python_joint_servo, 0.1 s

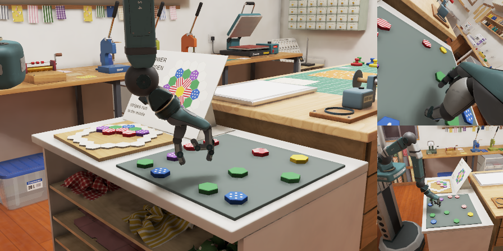R joints 10 55 125 -40 1, 521 -63 61, 6 0 -100, 98 -18 6, 33, tips 15 13 125, 15 80 126, 6 43 74. Torso joints 748. Base. Camera 137 -961 399, 36 90 -25, 92 -38 -1
arm.servo_j([0.169, 0.957, 2.177, -0.697, 0.013])
arm.gripper.move(0.033)
arm.move_thumb(0.015, 0.013, 0.125)
arm.move_index(0.015, 0.080, 0.126)
arm.move_middle(0.006, 0.043, 0.074)
torso.move(0.748)
base.move(0.000, 0.000, 0.000)

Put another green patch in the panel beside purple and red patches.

arm.servo_j([0.286, 0.962, 2.143, -0.651, 0.020])
